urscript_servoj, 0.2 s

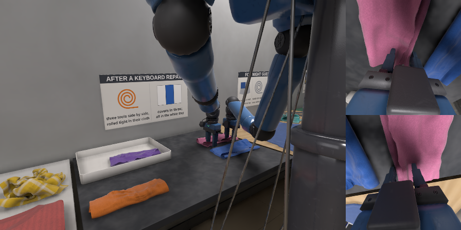R joints 25 18 93 1 -109 -114, 501 -411 14, 5 0 -100, 100 -1 5, 44. L joints -49 58 22 -2 -78 -41, 506 -260 14, 4 0 -100, -100 1 -4, 43. Torso joints 627. Base. Camera -242 438 388, 84 -50 -20, -52 -85 -4
servoj([0.4439, 0.3081, 1.6296, 0.0196, -1.8949, -1.9965]) # right
rq_move(135) # right
servoj([-0.8524, 1.0077, 0.3858, -0.0334, -1.3639, -0.7213]) # left
rq_move(137) # left
set_torso([0.627])
set_base([0.000, 0.000, 0.0000])

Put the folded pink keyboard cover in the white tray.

servoj([0.4413, 0.3155, 1.6152, 0.0195, -1.8885, -1.9942]) # right
rq_move(143) # right
servoj([-0.8478, 1.0548, 0.2806, -0.0337, -1.3058, -0.7239]) # left
rq_move(145) # left
